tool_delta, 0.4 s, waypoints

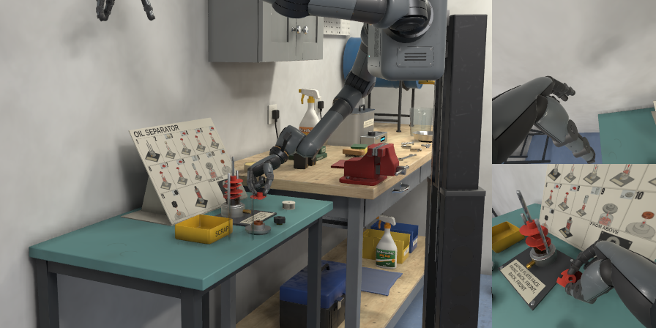R 46 449 2034, 1 79 -61, -99 11 13, 3, tips 16 34 123, 25 62 124, 6 45 64, -13 42 57. L -298 -79 1693, 0 100 -2, 100 0 -2, 96, tips 17 13 122, 29 -106 123, 6 -107 125, -18 -107 121. Base. Camera 502, 0 17 98, 100 0 0

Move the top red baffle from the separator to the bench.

R480504526500500500497t504513496i499488496m500500500r500499500 L499499501500500500500 B500500500
